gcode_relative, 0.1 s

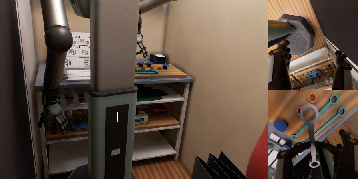R 395 -411 967, -3 -3 -100, -80 -59 5, 8, tips 0 -15 129, 23 78 145, 0 10 130, -23 78 145. L 75 251 671, 0 2 -100, 66 75 2, 126, tips 0 76 145, 23 -74 147, 0 -74 147, -23 -74 147. Base. Camera -1014 407 1301, 81 -47 -35, -48 -87 6

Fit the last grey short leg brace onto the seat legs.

T1 G91 G1 X10.3 Y25.7 Z6.5 A-0.1 B0.3 C4.9 S0.0
